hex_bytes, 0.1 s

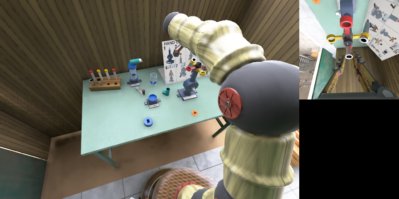R 299 402 572, 74 64 20, -26 0 96, 25. Base. Camera 714, 0 81 58, 100 0 0

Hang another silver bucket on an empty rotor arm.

84780387A7F48037F5D9C800800800
